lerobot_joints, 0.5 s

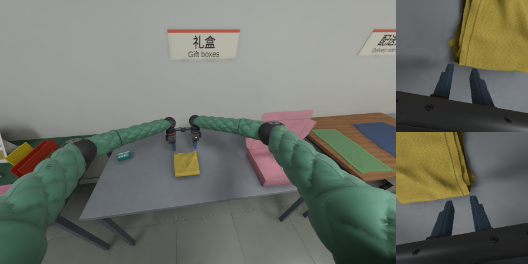R joints 74 19 -95 64 90 -80 -47, 890 -41 88, -20 3 -98, 98 6 -20, 28. L joints 70 26 -88 69 86 -82 -43, 882 119 86, -20 -7 -98, -98 -7 20, 28. Torso joints 849. Base. Camera 155 -6 819, 78 -6 -63, -8 -100 0
{"right_j1.pos": 73.6, "right_j2.pos": 18.6, "right_j3.pos": -95.2, "right_j4.pos": 64.4, "right_j5.pos": 89.8, "right_j6.pos": -80.2, "right_j7.pos": -47.4, "right_grip.pos": 26, "left_j1.pos": 69.6, "left_j2.pos": 26.0, "left_j3.pos": -88.4, "left_j4.pos": 69.3, "left_j5.pos": 85.6, "left_j6.pos": -82.1, "left_j7.pos": -43.0, "left_grip.pos": 25, "t1.pos": 848.6, "forward.pos": 0.0, "left.pos": 0.0, "turn_left.pos": 0.0}

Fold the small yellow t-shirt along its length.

{"right_j1.pos": 73.5, "right_j2.pos": 17.2, "right_j3.pos": -98.2, "right_j4.pos": 64.1, "right_j5.pos": 86.3, "right_j6.pos": -76.6, "right_j7.pos": -45.8, "right_grip.pos": 33, "left_j1.pos": 69.3, "left_j2.pos": 24.7, "left_j3.pos": -90.3, "left_j4.pos": 69.1, "left_j5.pos": 81.1, "left_j6.pos": -79.6, "left_j7.pos": -41.2, "left_grip.pos": 33, "t1.pos": 848.5, "forward.pos": 0.0, "left.pos": 0.1, "turn_left.pos": 0.0}
